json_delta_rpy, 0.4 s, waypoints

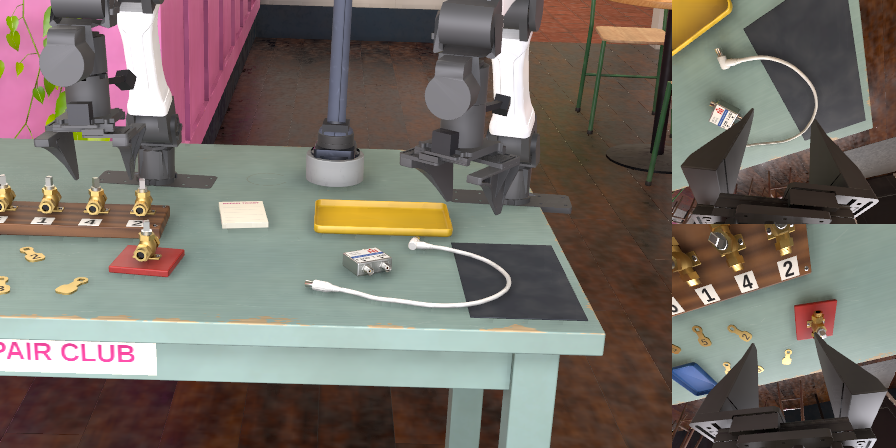R 399 -291 919, 5 6 -100, -2 100 6, 75. L 403 222 909, -1 -1 -100, 55 83 -1, 75. Camera 1857 145 1390, -94 -7 -34, -9 100 3

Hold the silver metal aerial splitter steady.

{"left": {"position": {"x": 5.1, "y": -59.8, "z": -10.0}, "rotation": {"roll": 0.5, "pitch": -0.7, "yaw": -34.1}}}
